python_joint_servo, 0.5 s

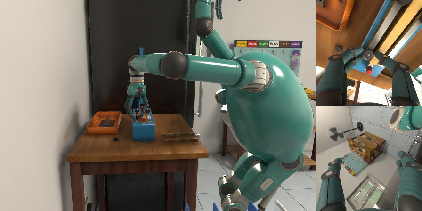R joints 160 -4 41 79 2 115 26, 120 -243 624, -49 -50 -71, 70 26 -66, 126, tips 0 -75 146, 12 74 147, -12 74 147. L joints 113 58 -78 90 -83 89 -83, 553 148 99, 0 1 -100, -77 -64 0, 27, tips 0 23 146, 12 -22 147, -12 -22 147. Torso joints 394. Base. Camera 307 1211 381, 13 -97 -21, -99 -14 1
right.servo_j([2.786, -0.074, 0.724, 1.383, 0.041, 2.006, 0.448])
right.gripper.move(0.126)
right.move_thumb(0.000, -0.075, 0.146)
right.move_index(0.012, 0.074, 0.147)
right.move_middle(-0.012, 0.074, 0.147)
left.servo_j([1.970, 1.010, -1.355, 1.578, -1.441, 1.547, -1.446])
left.gripper.move(0.027)
left.move_thumb(0.000, 0.023, 0.146)
left.move_index(0.012, -0.022, 0.147)
left.move_middle(-0.012, -0.022, 0.147)
torso.move(0.394)
base.move(0.000, 0.000, 0.000)

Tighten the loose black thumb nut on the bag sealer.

right.servo_j([2.792, -0.071, 0.723, 1.377, 0.041, 2.007, 0.447])
left.servo_j([2.027, 1.014, -1.432, 1.568, -1.395, 1.508, -0.293])
left.move_thumb(0.000, 0.022, 0.146)
left.move_middle(-0.012, -0.021, 0.147)
torso.move(0.393)
